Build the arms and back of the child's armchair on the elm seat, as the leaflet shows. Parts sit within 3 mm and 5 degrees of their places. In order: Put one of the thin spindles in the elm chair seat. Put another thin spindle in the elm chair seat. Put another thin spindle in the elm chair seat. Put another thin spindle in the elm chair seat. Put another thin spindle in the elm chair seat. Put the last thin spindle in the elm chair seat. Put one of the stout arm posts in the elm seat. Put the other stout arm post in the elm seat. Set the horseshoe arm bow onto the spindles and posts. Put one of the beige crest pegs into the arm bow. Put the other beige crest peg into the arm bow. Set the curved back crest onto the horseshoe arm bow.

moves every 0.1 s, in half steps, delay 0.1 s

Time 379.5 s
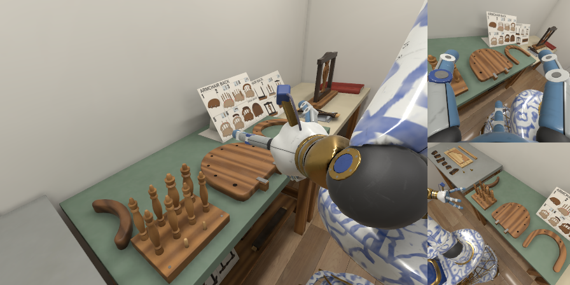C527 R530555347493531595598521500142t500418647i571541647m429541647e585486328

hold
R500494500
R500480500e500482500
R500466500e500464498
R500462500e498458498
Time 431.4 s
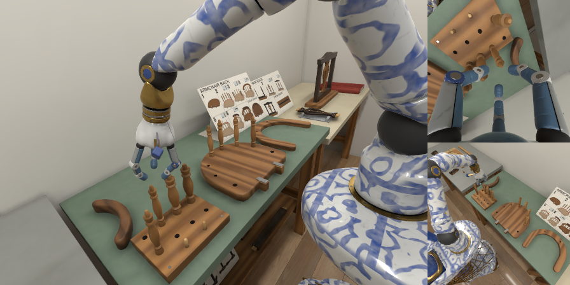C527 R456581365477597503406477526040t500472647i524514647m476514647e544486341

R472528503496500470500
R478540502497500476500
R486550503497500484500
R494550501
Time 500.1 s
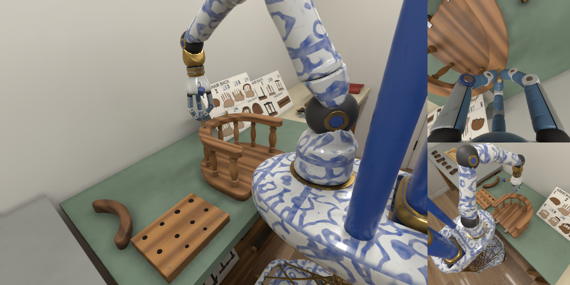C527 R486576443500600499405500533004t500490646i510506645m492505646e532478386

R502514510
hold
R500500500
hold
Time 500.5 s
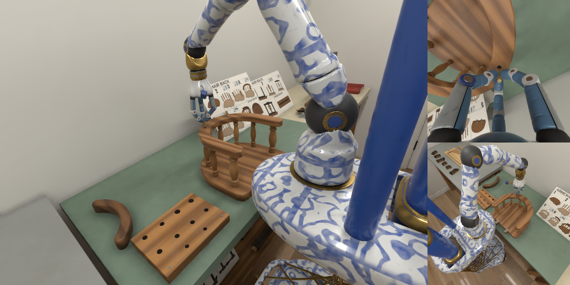C527 R486579447500600500405500533004t500490646i510506645m492505646e530480388

hold
R500502500498500502500
R500506500499500504500
R502510500
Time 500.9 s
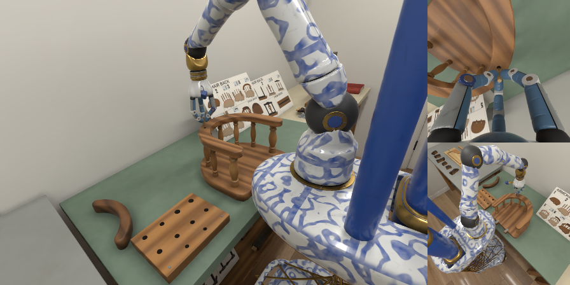C527 R486580447499600499405499533004t500490646i510506645m492505646e530480389

R500510498500500502500
R500510500
R500510500
hold
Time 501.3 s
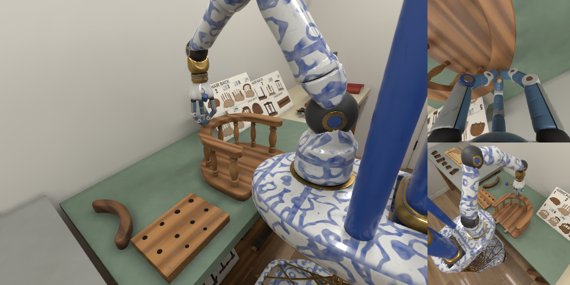C527 R486582447498600500405498533004t500490646i510506645m492505646e530480389

hold
hold
R500506500t500513492i483490489m516491489
R500512500t500510494i487492492m513493492
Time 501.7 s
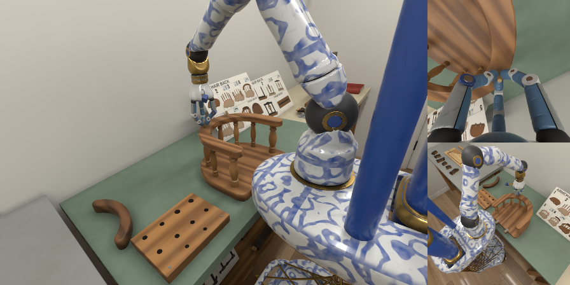C527 R486583447498600500405498533004t500490646i510506645m492505646e530480389

R500514500t500503499i495497498m504497498
R502512500t500499500i501500500m499500500
R502506500t500499500i501501500m499501500
R500502500t500498500i502501500m499501500
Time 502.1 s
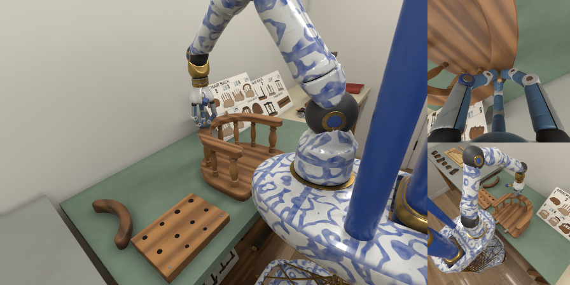C527 R486585447498600500405498532007t500489646i511506646m491505646e529481390

Rt500498500i502501500m498501500
Rt500494500i505503500m494504500
Rt500491500i507504500m492505500
Ri505503500
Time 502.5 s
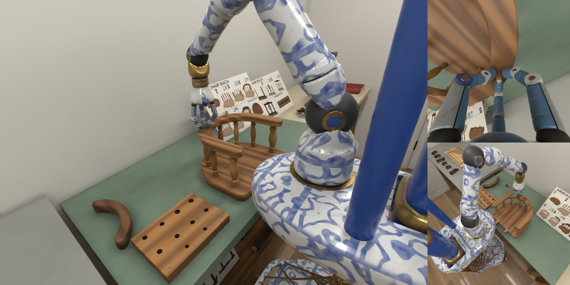C527 R486586447498600500405498532015t500484646i515508646m487507646e529481390

Ri503502501
Rm498501501
R500488500t500499501
R500470500t500499501i501501500m498501501
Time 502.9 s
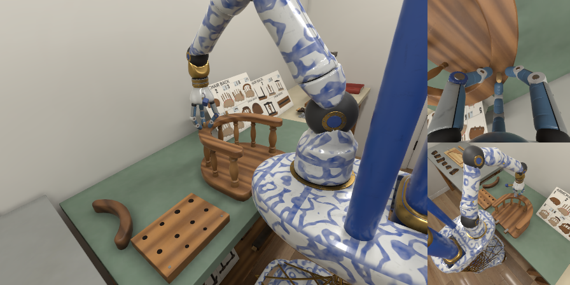C527 R486585447498600500405498533027t500478646i519511647m481511647e529481390

R495452495500504502500t500493500i506503500m494504500
R485440487503512506500t500488500i510506500m489506500
R475450476504522509500t500486500i513507500m487507500
R465474468507530513500
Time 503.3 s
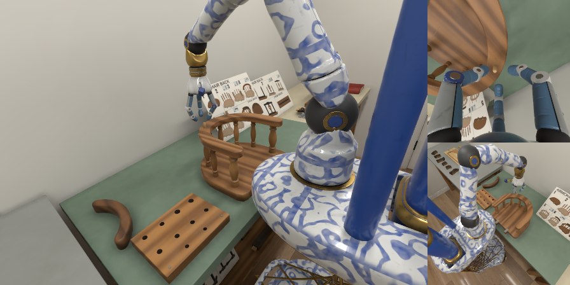C527 R483573444493600502409493541048t500467647i528516647m472516647e535477385

R461492465507532515500t500495500
R460498463507532517500
R462500462506532519500
R462500462502532520500
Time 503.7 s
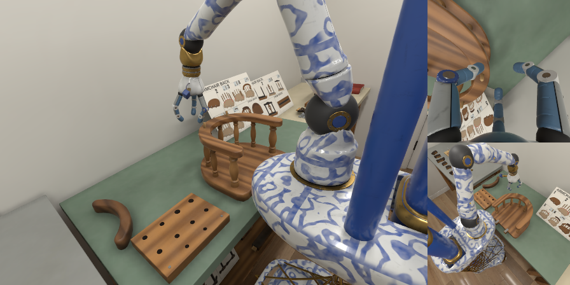C527 R475572436484598509422481559060t500462647i533519647m467519647e538475381

R462500462500532520500
R460502463500532520500
R460504461495532517500
R459506459493532516500
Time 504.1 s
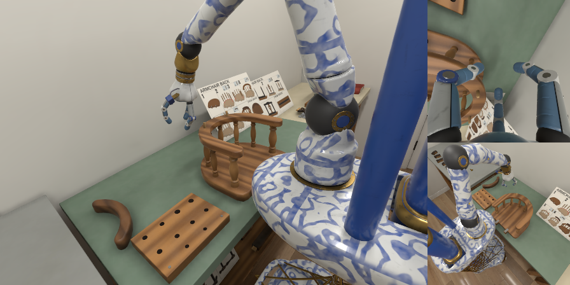C527 R465573427471595515446471579060t500462647i533519647m467519647e541474376

R458508459490532512500
R459512459486532511500e473508479
R460516461485534509500e470510479
R460518461485534507500e470512483
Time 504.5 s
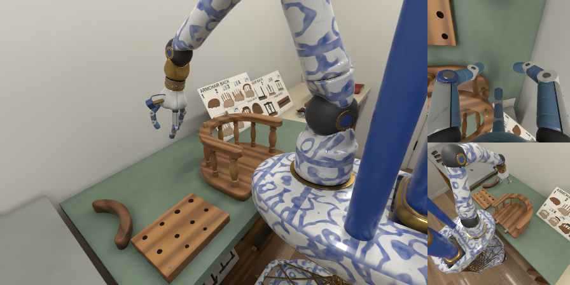C527 R457575419468594514467475591060t500462647i533519647m467519647e537475373

R462522461483532507500e470514483
R464524462483532507500
R464526462485534507500
R464530462485534507500
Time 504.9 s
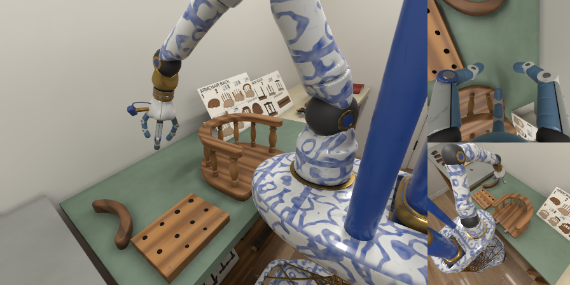C527 R447581409467594511496487599060t500462647i533519647m467519647e528479367

R467532464485532507500
R467534464485532507500
R469536465485534507500
R469536465483534505500
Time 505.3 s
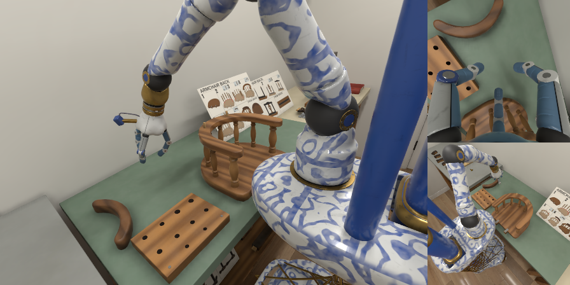C527 R440589400465593508523500597060t500462647i533519647m467519647e521484363

R469536465483532505500
R471538465485532505500
R471540465485532505500
R471540467485532505500
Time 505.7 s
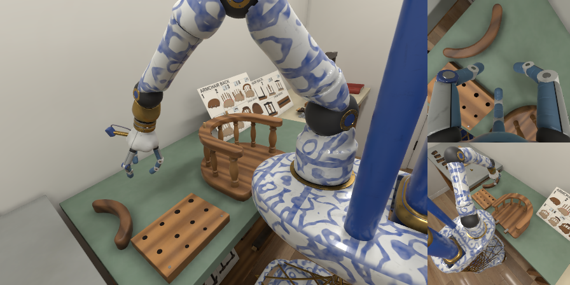C527 R434597393464593506544511589060t500462647i533519647m467519647e515489360

R473540466485534505500
R473540466485534505500
R476536470485530505500
R481530475488524502500
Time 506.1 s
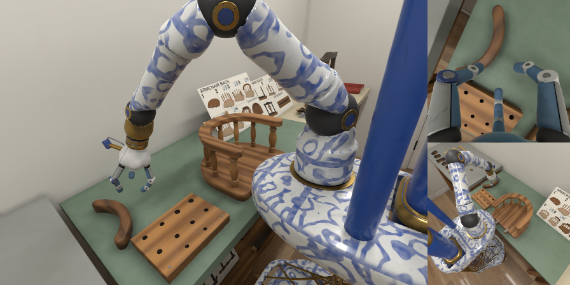C527 R428606385463593504565522573060t500462647i533519647m467519647e509495356

R489518486492514502500
hold
R500500500
hold
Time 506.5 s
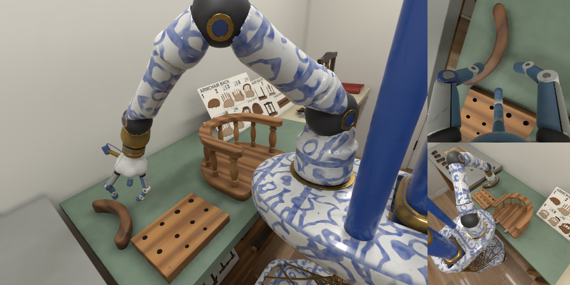C527 R426609383462593503570527566060t500462647i533519647m467519647e506499354

hold
R494504501499500494500
R486512501499500484500
R477522498497500474500
R471528499498500468500
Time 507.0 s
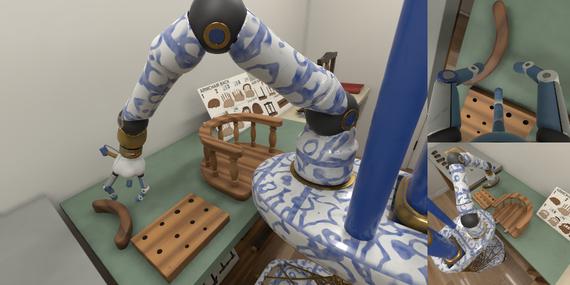C527 R424611382471596502572521566060t500462647i533519647m467519647e501506352

R468534502497500464500
R467542500497500464500
R478550500497500474500
R492558500498500488500t500501500i499500500m501500500
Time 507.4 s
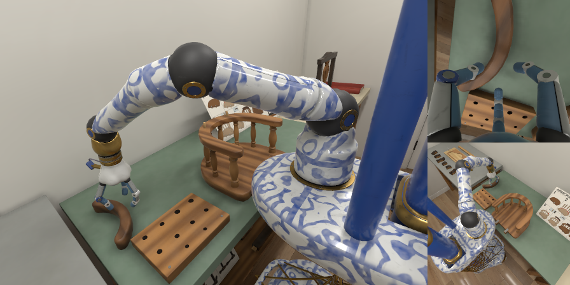C527 R418620382497600501576501565060t500462647i533519647m467519647e489527356

R498550500t500507500i494497500m506497500
R498536500500500500500t500512500i489494500m511494500
R500522500t500512500i489494500m511494500
Rt500513500i489494500m511494500
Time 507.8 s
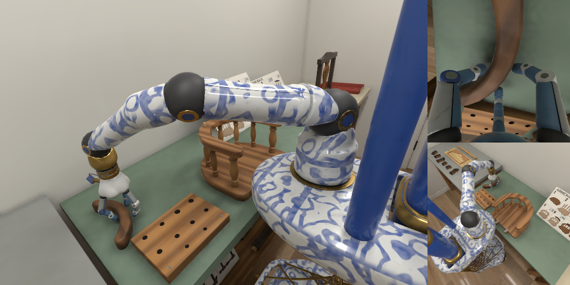C527 R418630382501600501576499565044t500471647i526515647m474515647e487534358

Rt500506498i493496497m507495497
Rt500517491i482487489m519487488
Rt500527484i472480479m530480478
Rt500529484i474480481m528479479
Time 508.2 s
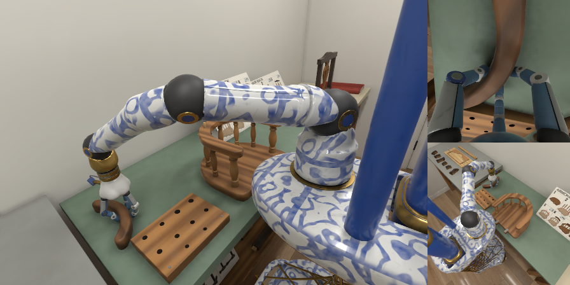C527 R418630382501600500576499565031t500472647i517514644m483514644e487533357

Rt500530484i482480486m517480487
Rt500529485i489479489m507480491
Ri491479490m505479492
Ri492478490m504478492
hold
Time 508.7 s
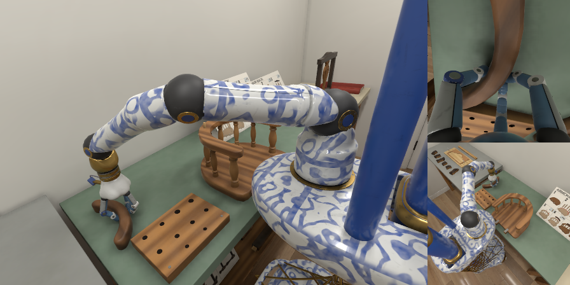C527 R418630382500600500576500565023t500472646i509513641m494513640e487533358

R500490500t500530484i494477490m503478492
R500476500m502478493
R500460500i496477491m501478494
R500444500m500478494
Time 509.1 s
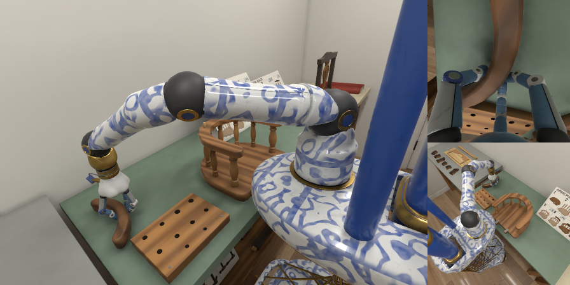C527 R418627382501600500576499565023t500470646i509512641m493512640e487532357

R500424500i497477492m499478494e513464493
R500406500t500532483i498477492m498477494e515458495
R500398498i499477493m497477495e518454499
R500398500t500533483i500477493m496477495e517458505
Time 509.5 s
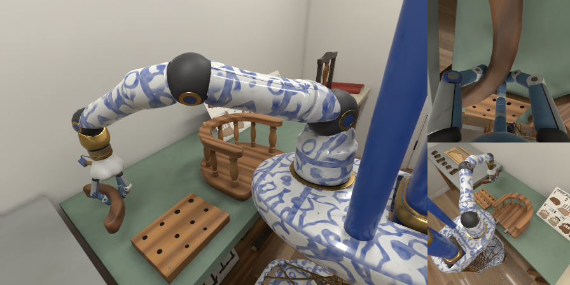C527 R418606382500600501576499565022t500469646i509511642m492510641e491521356

R503398506500498500500e518458509
R510396510498494500500e520456510
R520402521498486500500
R531410535500476498500
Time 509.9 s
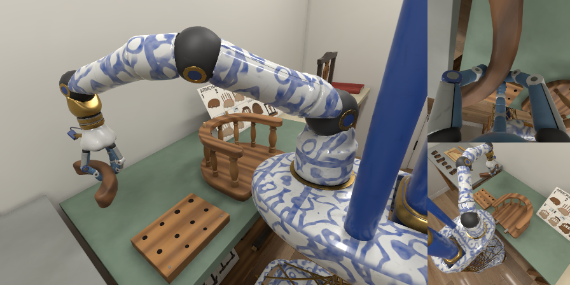C527 R420584384500600500572500570023t500469647i509511642m492510641e496511358

R544428547500470498500
R551450551498466498500
R553468553498462498500
R552480557500462500500t500534482m496478495
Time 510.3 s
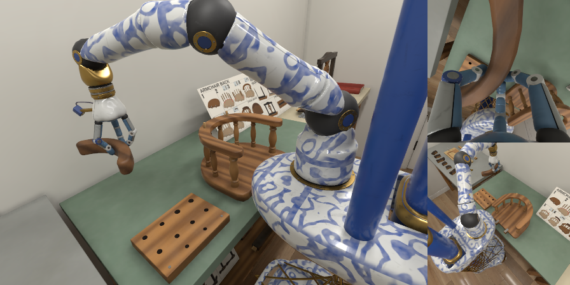C527 R429573394500600499555500584023t500469647i509511642m492510641e502502362

R551490555500462500500
R553496555498462498500
R553498555498462498500
R553498555500464498500
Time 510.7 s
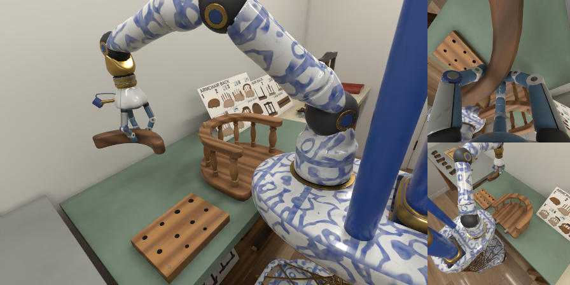C527 R441571408501600499524501597023t500469646i509511642m492510642e510492369

R553498553500464500500
R551498555498462500500e521482523
R551498555498462498500t500535481i501477493
R551498555498462498500
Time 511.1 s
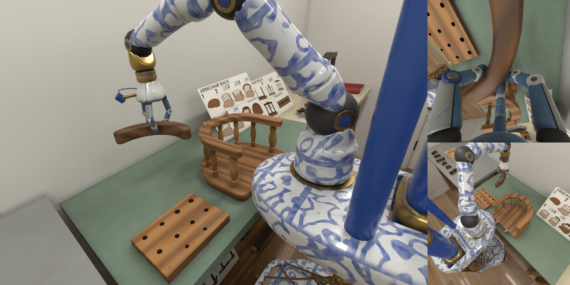C527 R453571421501600498495502600023t500469646i509511642m492510642e515488374

R554498557498462500500
R553498555498464500500
R551498553498464500500
R553498555498462500500
